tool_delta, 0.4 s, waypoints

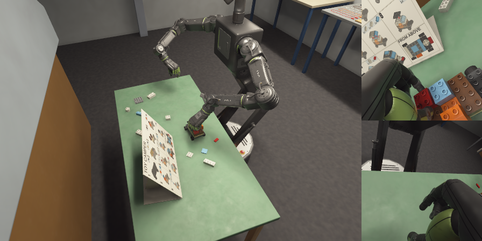R -94 898 1429, -1 100 0, 90 1 -43, 26, tips 15 19 125, 15 75 125, 6 44 74, -10 40 66, -22 39 60. L 42 949 903, 0 100 1, 92 0 39, 14, tips 14 -27 124, 15 -68 125, 7 -45 62, -10 -43 56, -22 -42 51. Base. Camera 1773, -3 69 72, 100 5 0

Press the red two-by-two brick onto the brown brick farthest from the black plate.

R500500500500500500501t500500500i500500500m500500500l500500500 L500500501500500500486t502476492i504523492m500500500r500500500l500500500 B500500500
